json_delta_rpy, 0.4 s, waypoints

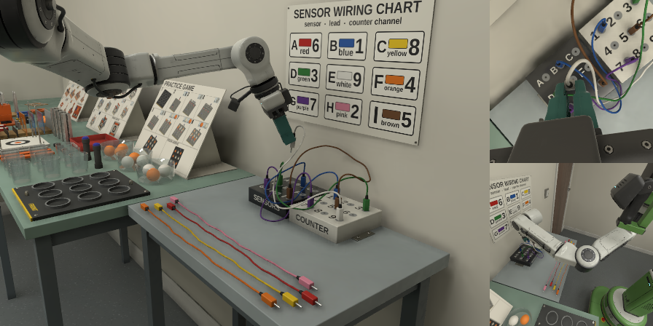R 924 148 180, 38 -19 -91, -43 -90 0, 11. Base. Camera 289 -680 418, 50 82 -28, 85 -52 0

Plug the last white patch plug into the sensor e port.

{"arm": {"position": {"x": 1.2, "y": 3.9, "z": -60.0}, "rotation": {"roll": -3.3, "pitch": -7.0, "yaw": 0.7}, "grip": 0.00}, "base": {"forward": 0.5, "left": 0.5, "turn_left": 0.0}}
